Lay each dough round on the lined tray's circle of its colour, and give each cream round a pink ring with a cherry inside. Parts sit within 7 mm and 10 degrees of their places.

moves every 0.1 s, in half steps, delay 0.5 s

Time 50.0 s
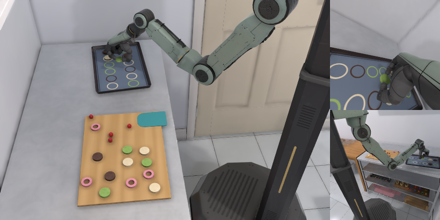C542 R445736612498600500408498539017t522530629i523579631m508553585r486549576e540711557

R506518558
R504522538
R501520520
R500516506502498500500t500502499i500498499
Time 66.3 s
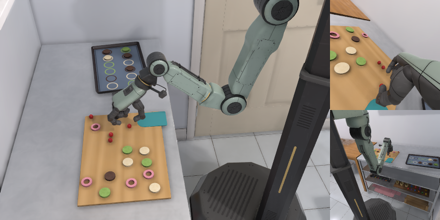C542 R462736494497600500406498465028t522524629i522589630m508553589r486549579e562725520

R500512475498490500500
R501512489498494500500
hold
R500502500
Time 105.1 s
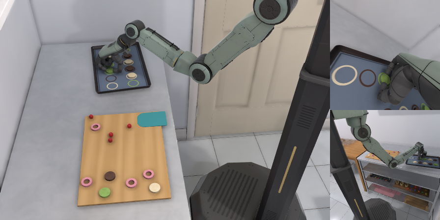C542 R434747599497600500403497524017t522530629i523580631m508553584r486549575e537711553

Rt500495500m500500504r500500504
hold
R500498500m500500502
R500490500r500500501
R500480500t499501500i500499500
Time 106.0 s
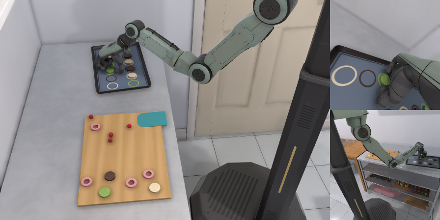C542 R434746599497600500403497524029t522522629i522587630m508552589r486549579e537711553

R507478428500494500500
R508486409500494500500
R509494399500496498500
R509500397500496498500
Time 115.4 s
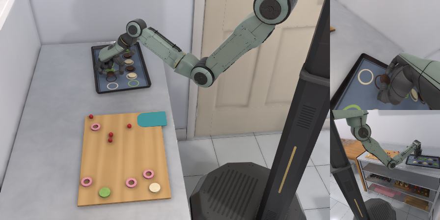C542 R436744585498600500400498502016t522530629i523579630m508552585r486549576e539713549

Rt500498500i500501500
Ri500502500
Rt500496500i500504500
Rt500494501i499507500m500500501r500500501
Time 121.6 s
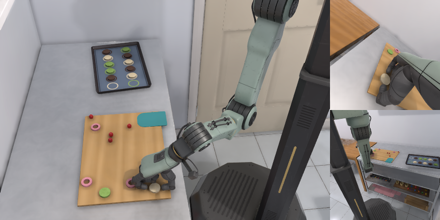C542 R488746432498600500400498502024t522526628i522586630m508552590r486549580e567723499

Rt500499500i500499500
Rt500499500m500500498r500500498
Rm500500497r500500497
R500498500t500502500i500499500m500500497r500500497
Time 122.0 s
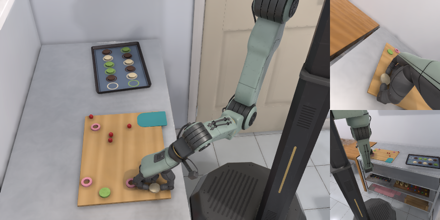C542 R488746432498600500400498502019t522529629i523582630m508552590r486549580e567723499

R500492502m500500498r500500498
R500482502m500500498
R499472504i500498499
R494466516r500500499
R490466534
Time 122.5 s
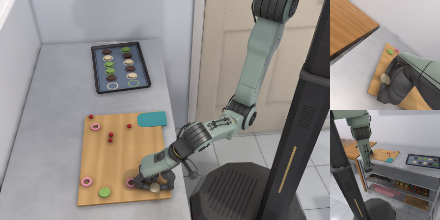C542 R488746432498600500400498502018t522529629i523580630m508552587r486549577e567723499

R483472554i500498500
R475482574
R469490588
R465496598
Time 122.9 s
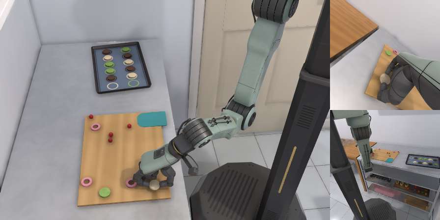C542 R487740434498600500400498502017t522531629i523580630m508552585r486549576e566723498

R466500601
R466500601
R466500601502502501500
R466502601
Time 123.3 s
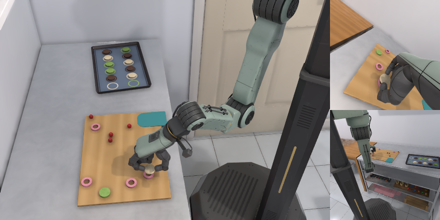C542 R482735449498600499400498502016t522531629i523580631m508552585r486549575e566724504

R464500602
R466500601
R466500601
R466500601500502500500
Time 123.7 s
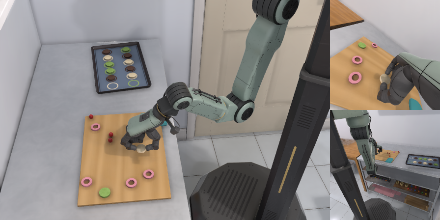C542 R474735472498600500400498502016t522531629i523579631m508552585r486549575e567726513

R466500601
R466500601
R464498602
R464498602
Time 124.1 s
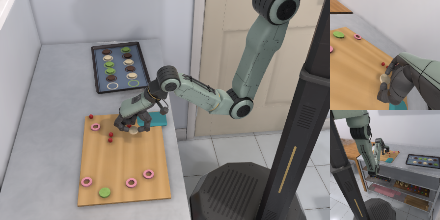C542 R466736495498600500400498502016t522531629i523579631m508552585r486549575e567726518

R466500601
R465500600502502501500
R466500601
R466500601
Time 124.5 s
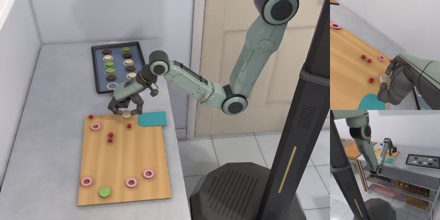C542 R458735518498600499400498503016t522531629i523579631m508552585r486549575e562725523

R466500601
R465500600
R469504588
R475510574500502502500
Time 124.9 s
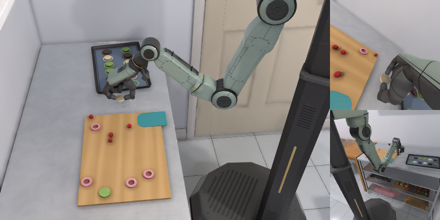C542 R450736541498600500400498503016t522531629i523579631m508552585r486549575e554723530

R483518554
R488522536
R492520518
R498514507
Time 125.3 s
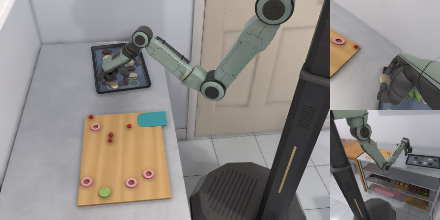C542 R442736562498600500400498503016t522531629i523579631m508552585r486549575e545718539

R500508500
hold
hold
hold
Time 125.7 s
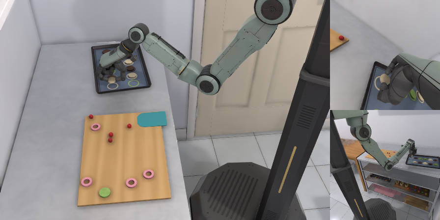C542 R439740571497600500400498504016t522531629i523579631m508552585r486549575e543717543

R500514500
R502528500
R501526498
R500516500t500501500
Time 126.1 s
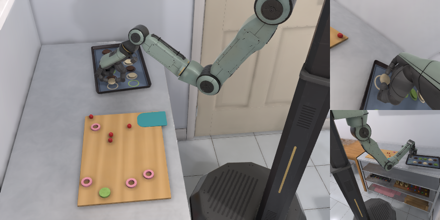C542 R439742571497600500400497504016t522531629i523579631m508552585r486549575e544717542

R500508500i500499500
Rt500499500i500501500
hold
Rt500498500i500501500
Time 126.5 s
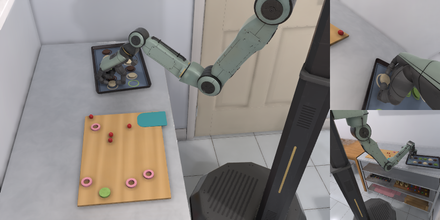C542 R439746571497600500400497504016t522531629i523579631m508552585r486549575e545718542

Rt500498500i500501500
Rt500496501i500503500
Rt500495500i499506500m500500501r500500501
Rm500500503r500500503
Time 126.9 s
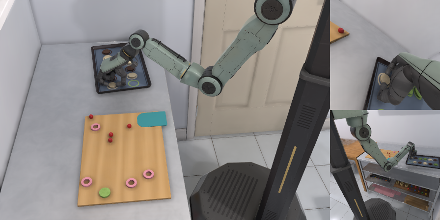C542 R439747571497600500400497504017t522530629i523580631m508552585r486549575e545718542

Rt500497499m500500504r500500503
Rt500500499r500500503
R500496500t500502500
R500490500m500500501
R500482500
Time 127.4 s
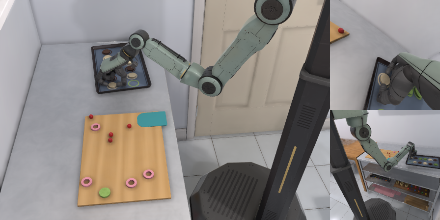C542 R439747571497600500400497504024t522525629i522585631m508552585r486549576e545718542

R501474496t500499500i500502500
R500466485t500498500
R501462471
R503468448
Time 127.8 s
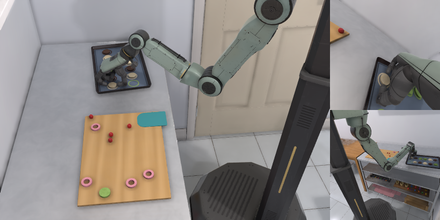C542 R439746571497600500400497504025t522525629i522587631m508552589r486549579e545718542

R504476427
R504486410
R504496400500500498500
R505500396
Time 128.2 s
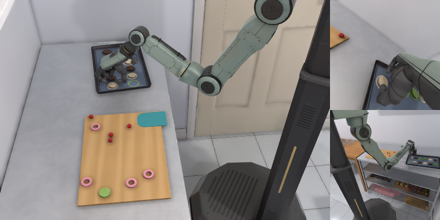C542 R439740569497600500400497504027t522524629i522588631m508552589r486549579e544718541

R505500396
R505500396
R505500396500500500500
R506502395
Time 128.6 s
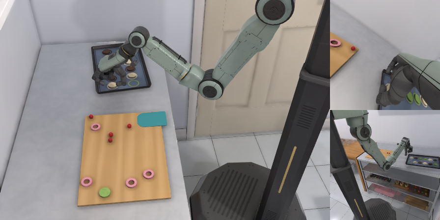C542 R440735552497600500400497504027t522524629i522589631m508552589r486549579e546720534

R506500395
R505500398
R505500396
R505500396
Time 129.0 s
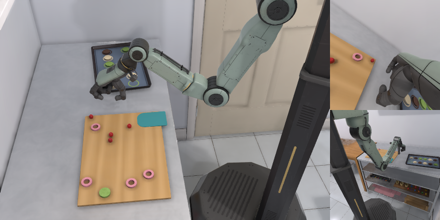C542 R441735528497600501400497505027t522524629i522589631m508552589r486549579e548721525

R505500396498502500500
R505500398
R505500398
R505498396
